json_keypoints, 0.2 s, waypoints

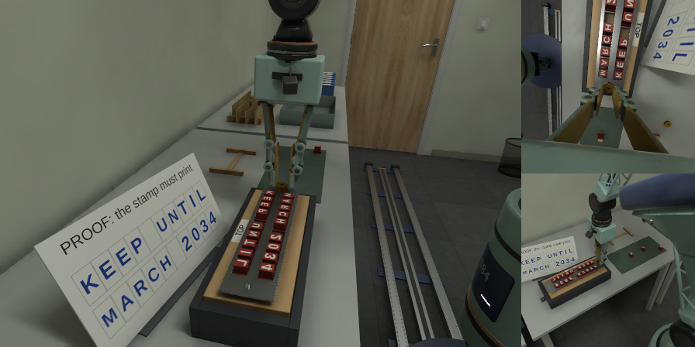R 591 7 110, 1 0 -100, 100 -1 1, 24. Base. Camera 512 624 413, 18 -88 -43, -98 -21 3
{"arm": {"points": [589.9, 7.2, 230.3, 569.0, 7.1, 110.1, 612.5, 6.8, 110.4]}, "base": [0.0, 0.0, 0.000]}

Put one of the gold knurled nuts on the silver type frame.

{"arm": {"points": [587.1, 7.9, 230.3, 569.2, 14.8, 110.2, 606.1, 1.0, 110.3]}}
